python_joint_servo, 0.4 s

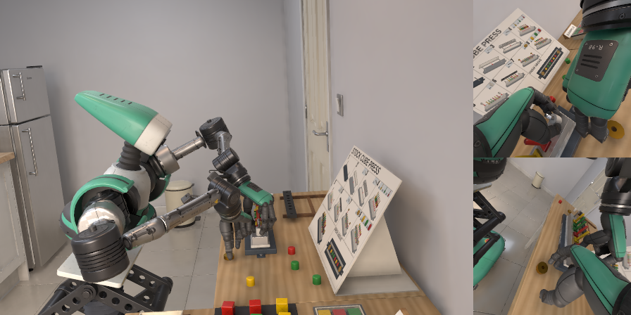R joints 120 81 -92 129 119 -66 -36, 406 -179 39, 0 0 -100, 17 99 0, 53, tips 15 12 125, 24 81 126, 7 81 125, -10 40 66, -22 39 59. L joints 131 18 -99 108 77 -63 68, 485 -109 66, 2 -3 -100, -87 50 -3, 13, tips 15 -29 124, 25 -57 126, 6 -58 125, -10 -43 56, -22 -42 51. Torso joints 131. Base. Camera 468 -1352 544, -3 98 -21, 100 1 -7
right.servo_j([2.088, 1.418, -1.613, 2.243, 2.075, -1.153, -0.625])
right.gripper.move(0.053)
right.move_thumb(0.015, 0.012, 0.125)
right.move_index(0.024, 0.081, 0.126)
right.move_middle(0.007, 0.081, 0.125)
right.move_ring(-0.010, 0.040, 0.066)
right.move_little(-0.022, 0.039, 0.059)
left.servo_j([2.288, 0.323, -1.723, 1.891, 1.342, -1.101, 1.188])
left.gripper.move(0.013)
left.move_thumb(0.015, -0.029, 0.124)
left.move_index(0.025, -0.057, 0.126)
left.move_middle(0.006, -0.058, 0.125)
left.move_ring(-0.010, -0.043, 0.056)
left.move_little(-0.022, -0.042, 0.051)
torso.move(0.131)
base.move(0.000, 0.000, 0.000)

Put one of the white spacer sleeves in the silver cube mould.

right.servo_j([2.086, 1.384, -1.600, 2.236, 2.113, -1.176, -0.676])
right.gripper.move(0.054)
right.move_little(-0.021, 0.039, 0.059)
left.servo_j([2.325, 0.315, -1.688, 1.865, 1.396, -1.149, 1.184])
left.gripper.move(0.021)
left.move_thumb(0.015, -0.025, 0.124)
left.move_index(0.024, -0.063, 0.126)
left.move_middle(0.006, -0.063, 0.125)
left.move_ring(-0.010, -0.042, 0.057)
left.move_little(-0.021, -0.042, 0.052)
